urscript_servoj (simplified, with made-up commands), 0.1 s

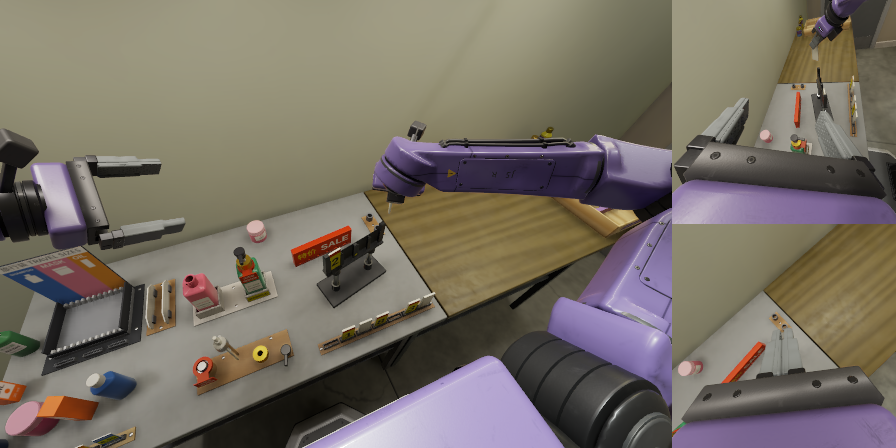R joints 139 67 47 131 34 100 64, 497 -324 1146, 54 -36 -76, -56 -83 0, 4. L joints 127 70 69 120 126 44 -72, 485 106 1280, 33 -84 -44, -90 -14 -41, 94. Torso joints 843. Base. Camera 122 -29 1555, 60 -24 -76, -37 -93 0
right: servoj([2.4305, 1.1724, 0.8138, 2.2781, 0.5871, 1.7464, 1.1136])
right: rq_move(245)
left: servoj([2.2112, 1.2261, 1.2128, 2.0921, 2.2061, 0.7654, -1.2649])
left: rq_move(0)
set_torso([0.843])
set_base([0.000, 0.000, 0.0000])

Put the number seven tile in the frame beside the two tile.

right: servoj([2.3828, 0.9456, 0.8842, 2.2024, 0.6519, 1.9233, 1.3255])
right: rq_move(255)
left: servoj([2.2106, 1.2269, 1.2133, 2.0919, 2.2074, 0.7661, -1.2668])
set_base([0.000, 0.000, -0.0002])
